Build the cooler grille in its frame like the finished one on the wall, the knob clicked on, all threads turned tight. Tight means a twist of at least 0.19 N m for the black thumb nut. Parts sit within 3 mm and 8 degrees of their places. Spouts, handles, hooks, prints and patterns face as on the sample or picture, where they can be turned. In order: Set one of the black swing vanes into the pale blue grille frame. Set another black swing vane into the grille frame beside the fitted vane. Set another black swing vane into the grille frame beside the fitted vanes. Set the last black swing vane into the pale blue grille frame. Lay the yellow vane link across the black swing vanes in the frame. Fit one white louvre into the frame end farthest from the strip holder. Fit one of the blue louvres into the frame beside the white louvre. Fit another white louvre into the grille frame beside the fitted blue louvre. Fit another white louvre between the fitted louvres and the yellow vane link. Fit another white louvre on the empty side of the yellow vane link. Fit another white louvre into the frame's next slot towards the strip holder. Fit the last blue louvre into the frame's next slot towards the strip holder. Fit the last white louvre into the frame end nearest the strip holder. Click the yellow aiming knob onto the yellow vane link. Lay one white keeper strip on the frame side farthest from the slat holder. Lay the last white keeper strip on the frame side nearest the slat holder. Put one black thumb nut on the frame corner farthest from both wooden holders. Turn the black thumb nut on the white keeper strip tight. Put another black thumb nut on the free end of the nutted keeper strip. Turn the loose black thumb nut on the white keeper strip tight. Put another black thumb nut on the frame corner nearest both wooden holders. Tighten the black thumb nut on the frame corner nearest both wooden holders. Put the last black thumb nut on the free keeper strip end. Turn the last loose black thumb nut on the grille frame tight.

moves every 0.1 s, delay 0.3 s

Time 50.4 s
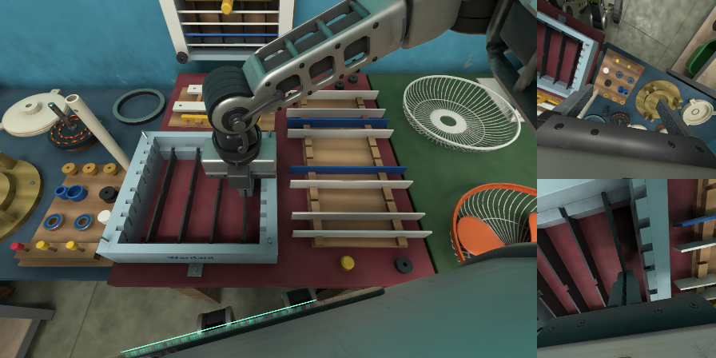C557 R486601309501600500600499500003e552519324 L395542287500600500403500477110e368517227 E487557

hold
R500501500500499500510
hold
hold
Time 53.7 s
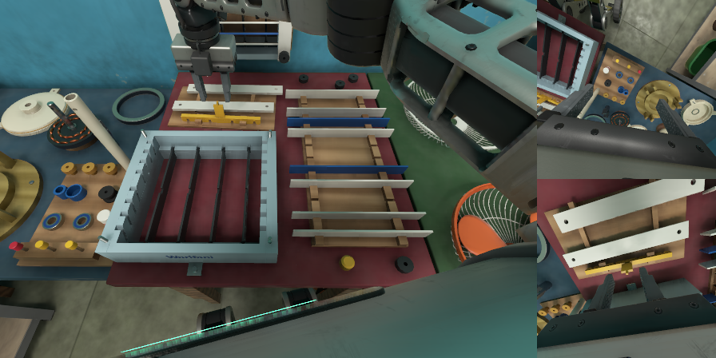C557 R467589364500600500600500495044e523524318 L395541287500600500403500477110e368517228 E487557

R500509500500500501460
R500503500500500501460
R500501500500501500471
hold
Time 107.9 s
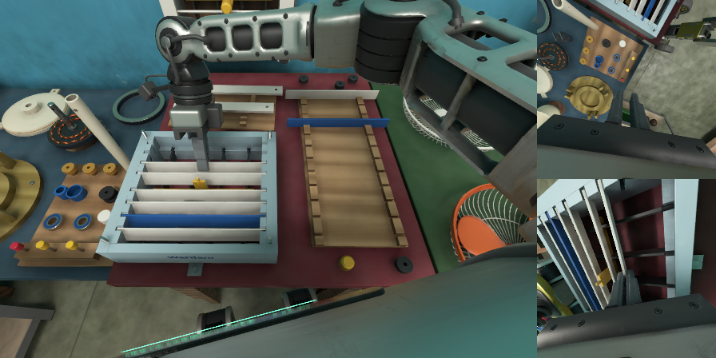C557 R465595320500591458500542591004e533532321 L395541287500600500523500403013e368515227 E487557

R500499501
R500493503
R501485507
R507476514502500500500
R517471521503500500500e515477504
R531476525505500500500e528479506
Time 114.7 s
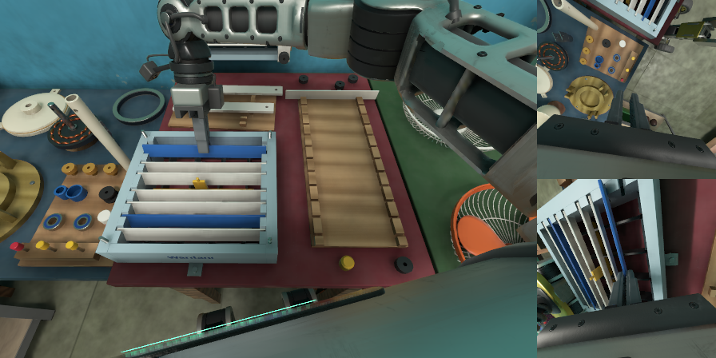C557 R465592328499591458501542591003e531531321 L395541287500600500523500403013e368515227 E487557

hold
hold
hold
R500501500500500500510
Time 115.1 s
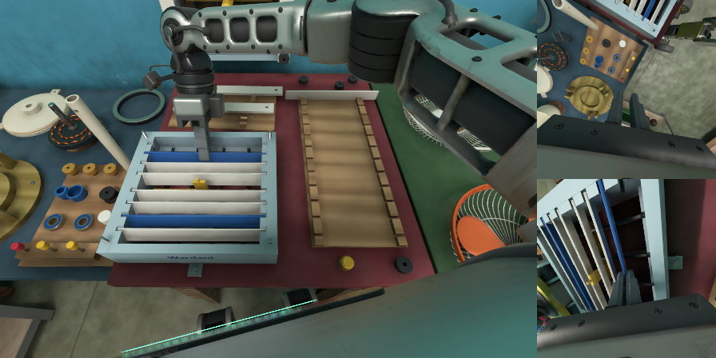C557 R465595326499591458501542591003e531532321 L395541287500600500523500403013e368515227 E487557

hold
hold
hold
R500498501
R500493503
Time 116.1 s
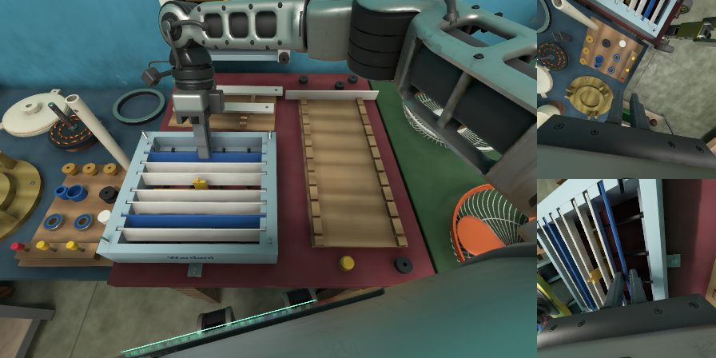C557 R466592327499591458501542591013e530530321 L395541287500600500523500403013e368515227 E487557

R545495534507500500500
R546499534507500500500
R546500533508500500500
R546500533508500500500
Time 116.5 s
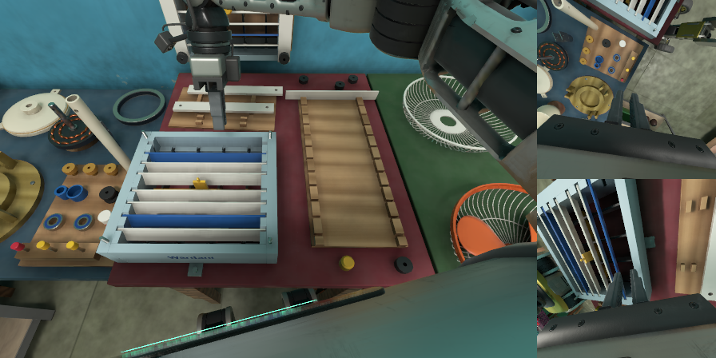C557 R476583339499593464501536593018e538524323 L395541287500600500523500403013e368515227 E487557

R546500533508500499500
R546500533508500499500
R546500533508500500500
R546500534508500500500
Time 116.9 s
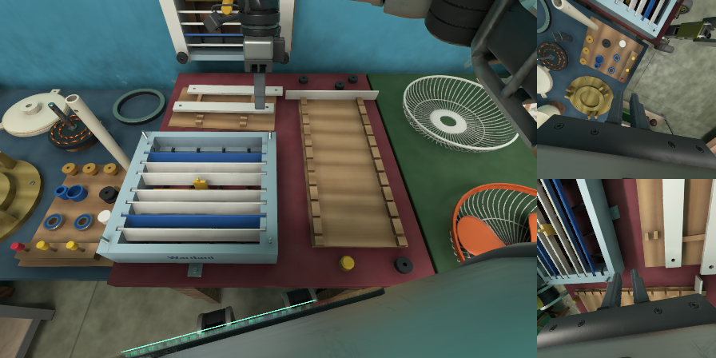C557 R495583353499597475501525597018e553522324 L395541287500600500523500403013e368515227 E487557

R546500534508500499500
R545501533508499499500
R545505532508500500500
R543510530507500500500
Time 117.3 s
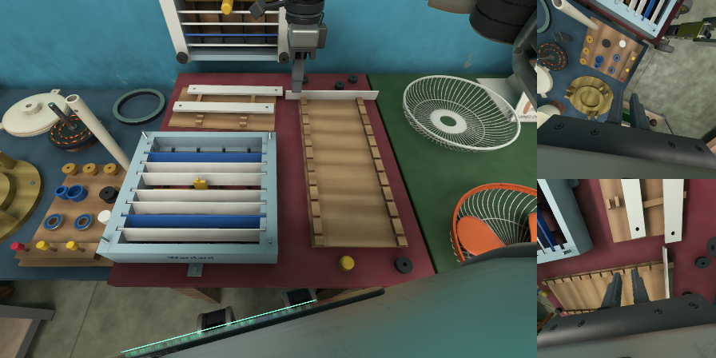C557 R515583368499599486501514599018e564521322 L395541287500600500523500403013e368515227 E487557

R533516523505500500500
R520521515504500500500
R509520507
R503515502
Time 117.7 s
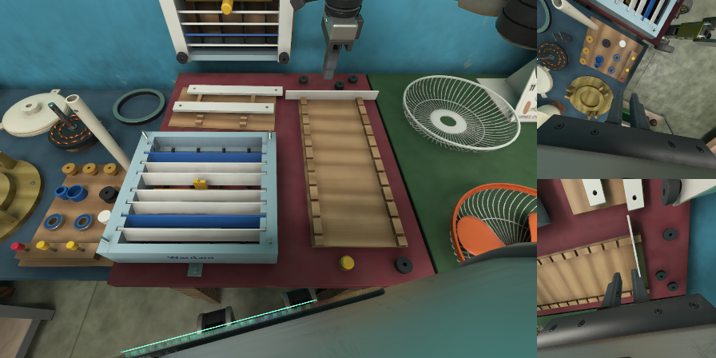C557 R534585381500600497501503600018e571522321 L395541287500600500523500403013e368515227 E487557

R499508500
hold
hold
hold
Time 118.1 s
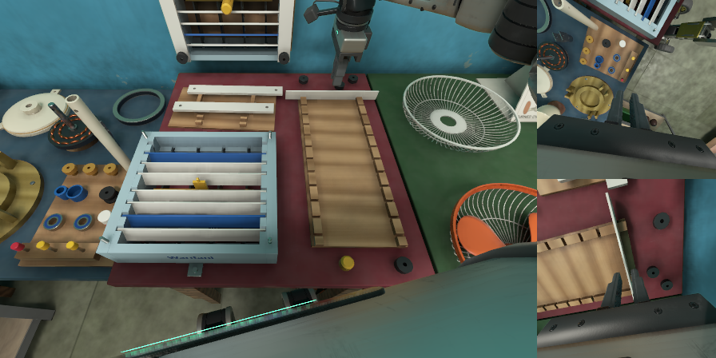C557 R540592385499600500501500600018e571526321 L395541287500600500523500403013e368515227 E487557

R500505500
R500511500500500499500
R499518500
R499520500
R500517499
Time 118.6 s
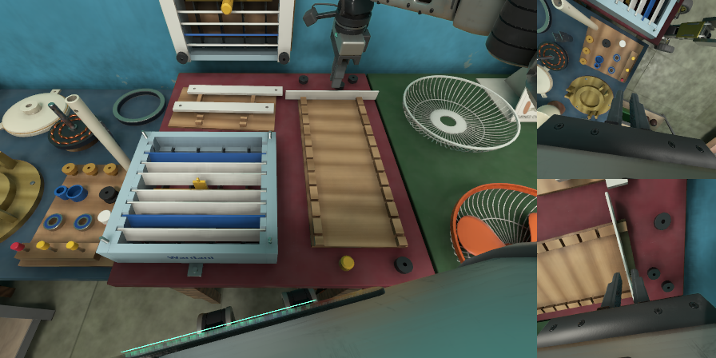C557 R539594385500600501501499600018e571527321 L395541287500600500523500403013e368515227 E487557

R501510500500500500482
R500505500
hold
hold
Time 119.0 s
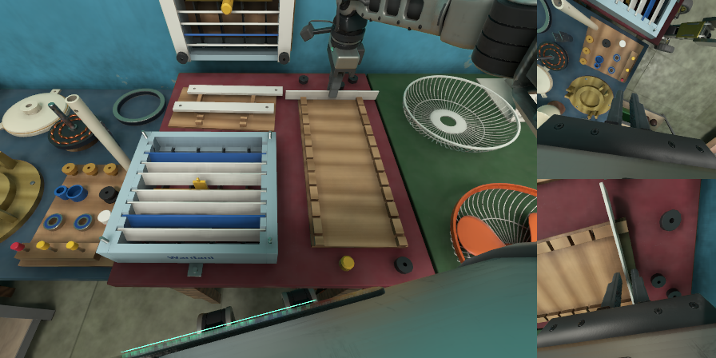C557 R539601385500600500501500600018e569531321 L395541287500600500523500403013e368515227 E487557

R499495500
R499487499
R499472499e505481500
R496461497499500500500e504477501
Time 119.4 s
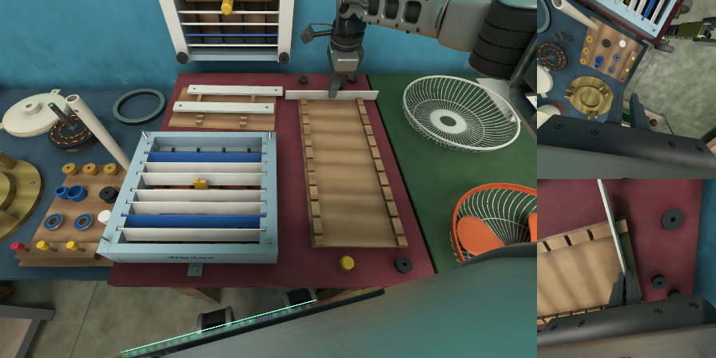C557 R539602385501600500501500600003e569531321 L395541287500600500523500403013e368515227 E487557

R485458491497500500500
R474463484495500500500
R464473478494500500500
R458485473493500500500
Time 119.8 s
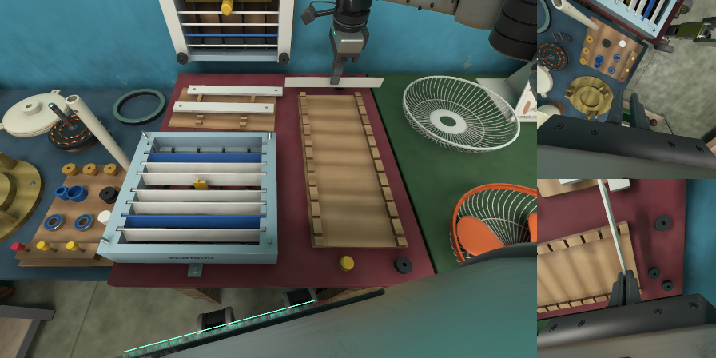C557 R538589384500600500501500600003e570525321 L395541287500600500523500403013e368515227 E487557

R454495472492500500500
R454499472492500500500
R454501471491500500500
R454500471492500501500
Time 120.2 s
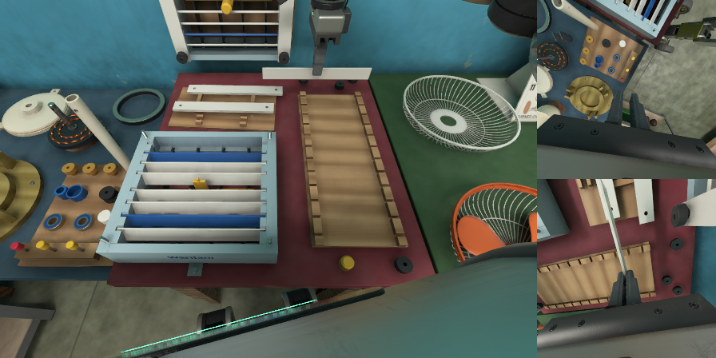C557 R522580374501600491501509600003e566519322 L395541287500600500523500403013e368515227 E487557

R454500471492500501500
R454501471492500500500
R454501471492500500500
R454500472492500501500
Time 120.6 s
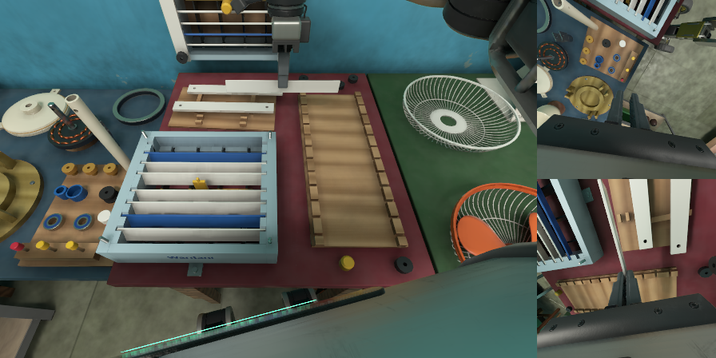C557 R502580362500598479501521598003e555520323 L395541287500600500523500403013e368515227 E487557

R455500472492500500500
R455501472492500500500
R459505472493500500500
R465511473495500501500
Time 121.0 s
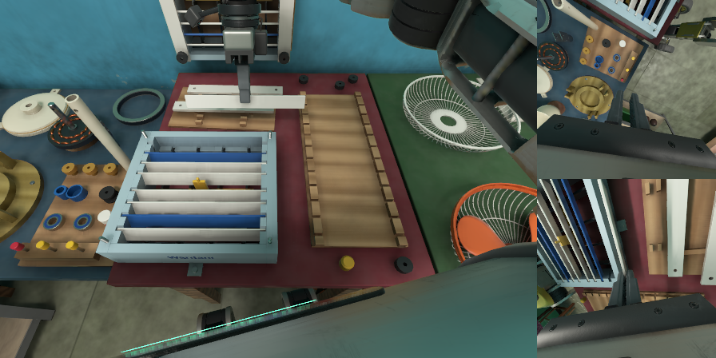C557 R483580350500594467500533594003e541523323 L395541287500600500523500403013e368515227 E487557

R479515479497500501500
R491516487
R498513494499500500500
R500507497
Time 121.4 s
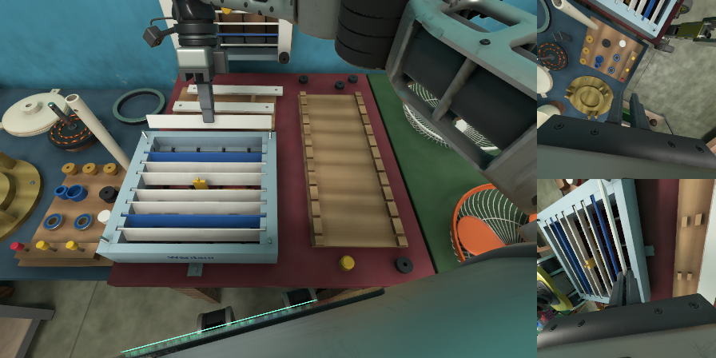C557 R467583338500591459500541591003e526526320 L395541287500600500523500403013e368515227 E487557

hold
hold
hold
R500503499
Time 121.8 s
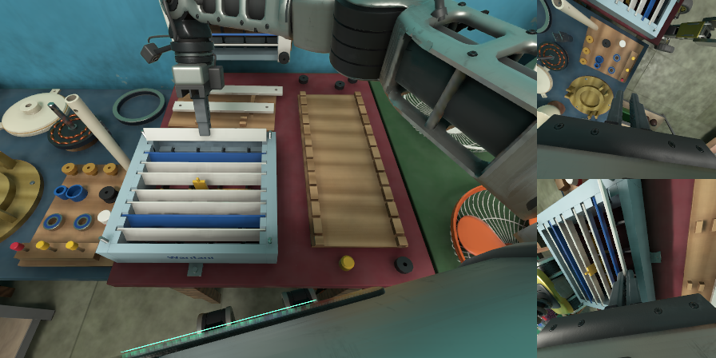C557 R466587336500591458500542591003e525529319 L395541287500600500523500403013e368515227 E487557

R500507497500501499500
R500511496
R500511495
R501511495
R501510496
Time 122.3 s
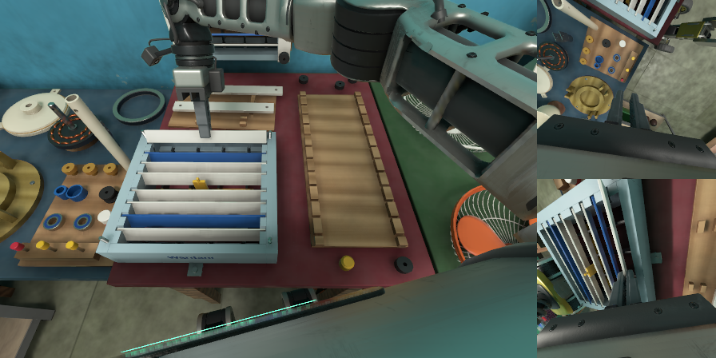C557 R466589335500591458501542591003e525530319 L395541287500600500523500403013e368515227 E487557

R500507497
R500505498
R500503499
hold
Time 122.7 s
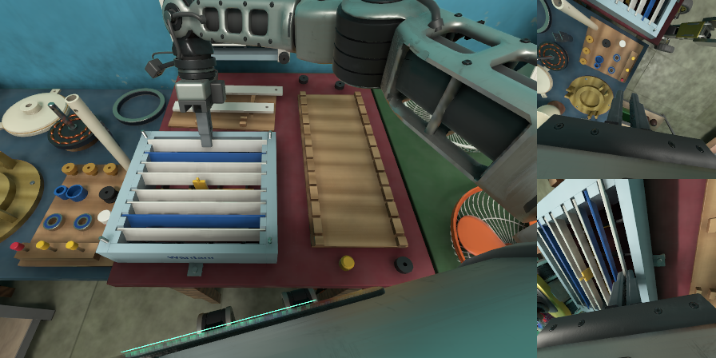C557 R466593333500591458501542591003e527532319 L395541287500600500523500403013e368515227 E487557

hold
R500500500500500500510
hold
hold
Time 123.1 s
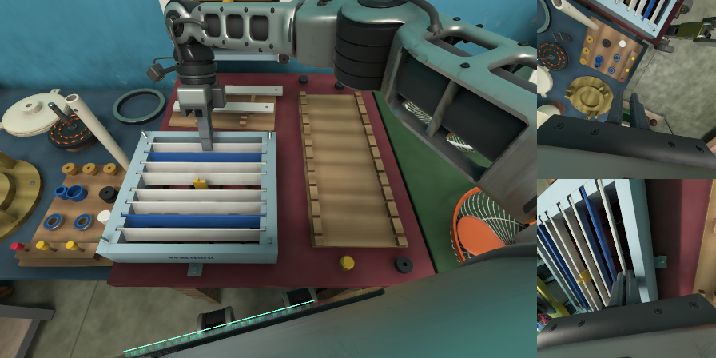C557 R466595332500591458501542591003e527533319 L395541287500600500523500403013e368515227 E487557

hold
R500500502
R500494504
R501486507501501499500
R506475508501504498500
R513469503500507496500e515477506
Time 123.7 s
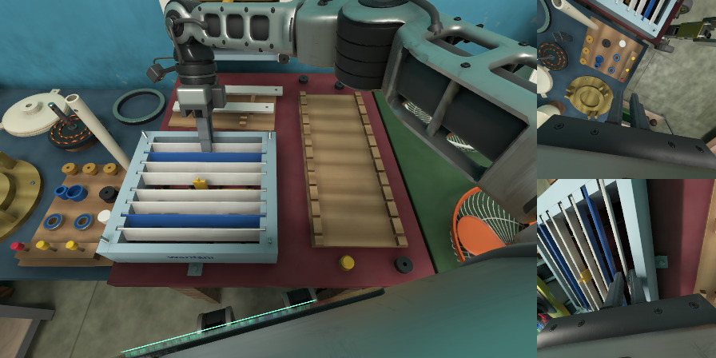C557 R466594332500590457501543590012e527533319 L395541287500600500523500403013e368515227 E487557

R521477491499511493500e528481508
R528489479499514490527
R532497472499516489500
R532498470499516490500
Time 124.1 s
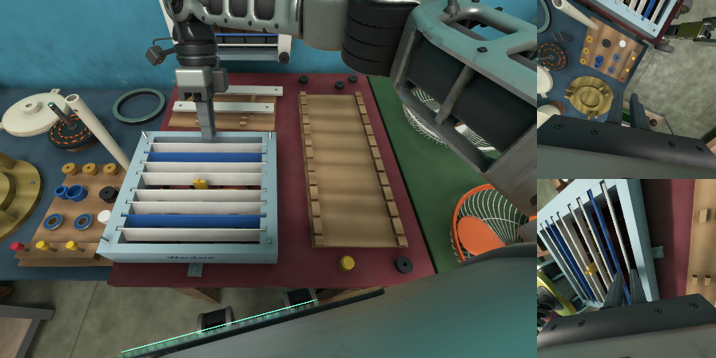C557 R469586334501591458507542590013e530528321 L395541287500600500523500403013e368515227 E487557

R531500470499516490500
R531500471499516489500
R531500471499517489500
R532500470498517490500
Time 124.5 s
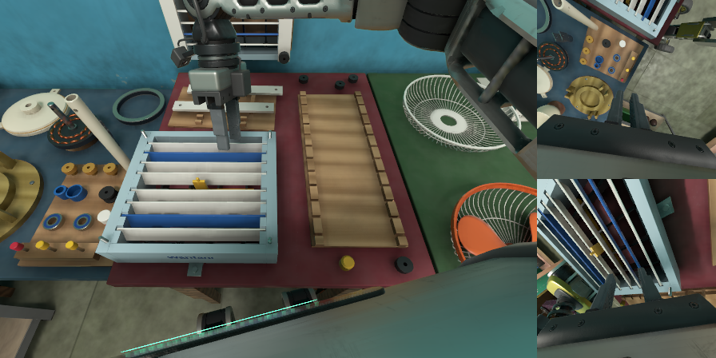C557 R481583324504590457532540586040e546523324 L395541287500600500523500403013e368515227 E487557

R531500470498516490500
R531500471499516489500
R531500471499516489500
R531499471499516489500e528491492
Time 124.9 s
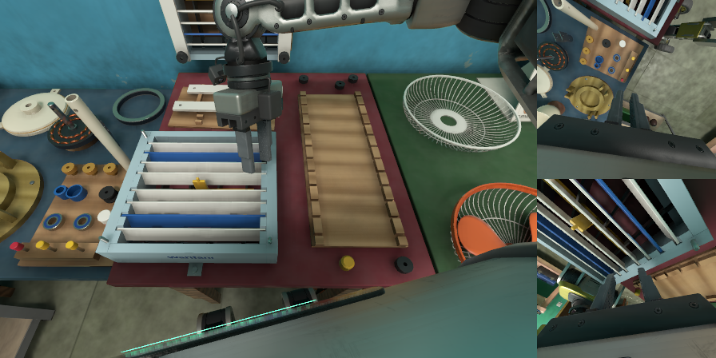C557 R494583311507589454558534574040e560521323 L395541287500600500523500403013e368515227 E487557

R531500471499516489500
R530500471499516489500
R530500470498516490500
R531500470499516490500
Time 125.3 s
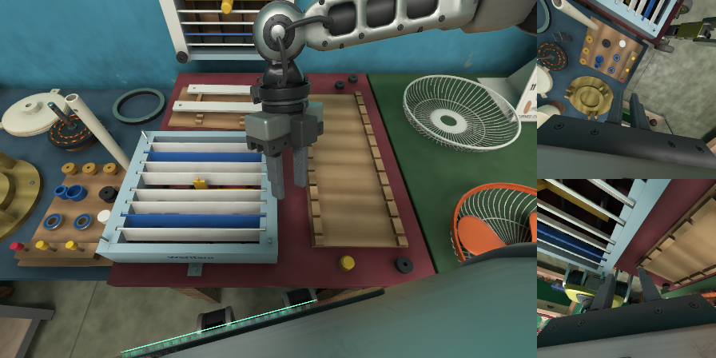C557 R508582299509587451578524558040e572518320 L395541287500600500523500403013e368515227 E487557

R531503471499516489500
R529508472499516490500
R523516478499513492500
R517522484499508494500
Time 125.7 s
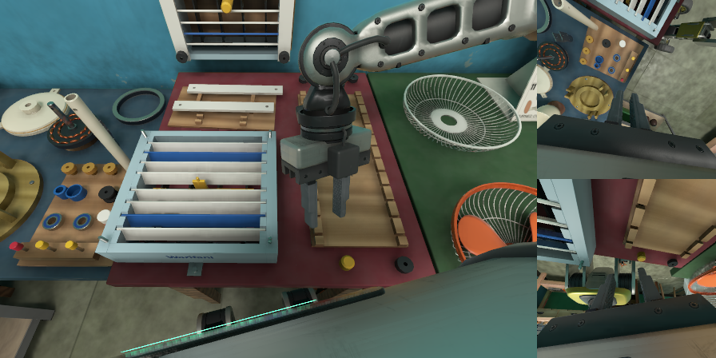C557 R521582286510585448592512537040e585516315 L395541287500600500523500403013e368515227 E487557

R509522492499504497500e502508499
R503518498
R500515501
R500513501
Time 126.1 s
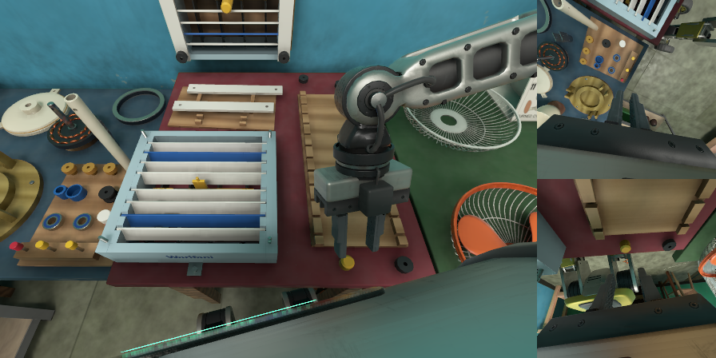C557 R531589276510583445598501519040e593519310 L395541287500600500523500403013e368515227 E487557

R500508500
hold
hold
hold
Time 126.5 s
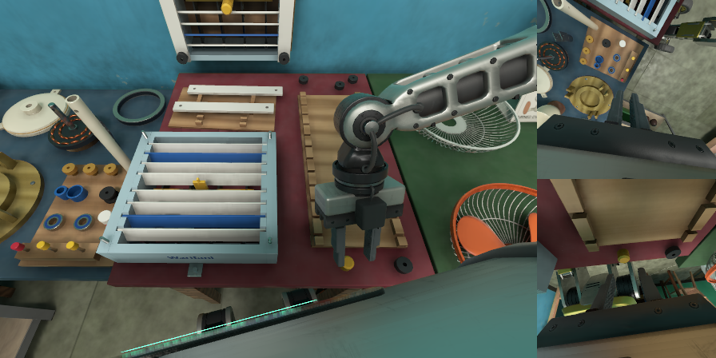C557 R531596276510582444598500517040e592523311 L395542287500600500523500403013e368515227 E487557

R500505500
R500510500
R500516500
R500518501501499499500
R500515500
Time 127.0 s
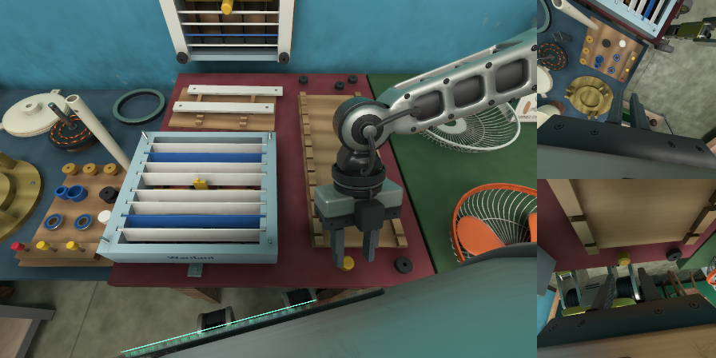C557 R531597276510582444598500517040e592523311 L395542287500600500523500403013e368515227 E487557

R499510500500500500460
R500505500
hold
hold
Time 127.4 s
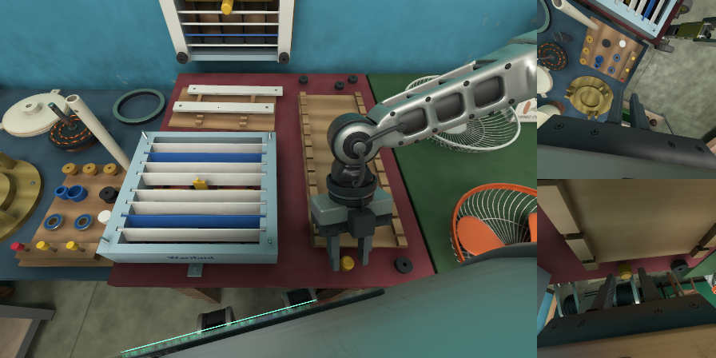C557 R531604276511583445598499518040e590527313 L395542287500600500523500403013e368515227 E487557

R500494501
R500484501
R498468501
R494457502e502477498
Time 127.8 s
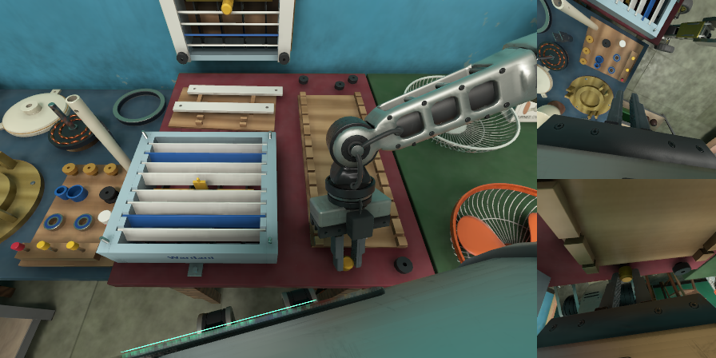C557 R531605276511582444598500518021e590527313 L395542287500600500523500403013e368515227 E487557

R484455508500500500500e491474504
R472459514
R460471519
R453484523
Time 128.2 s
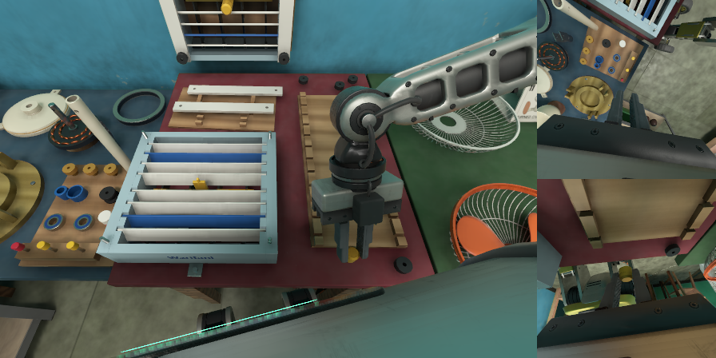C557 R529591277510583445598500518021e591522312 L395542287500600500523500403013e368516227 E487557

R449493525
R448498525
R448500525
R449500526
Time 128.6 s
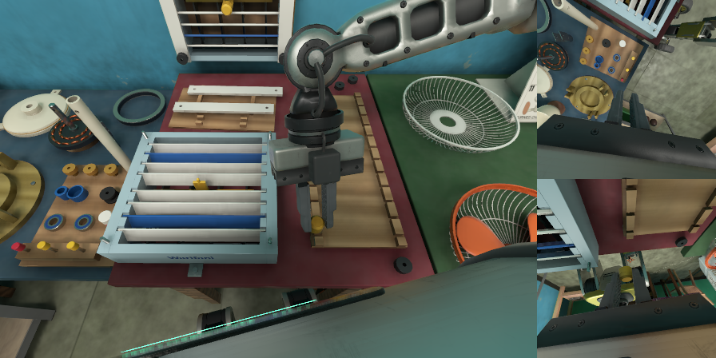C557 R512581285511583445598499518021e578515318 L395542287500600500523500403013e368515227 E487557

R449500526
R449500525
R449501525
R452502524
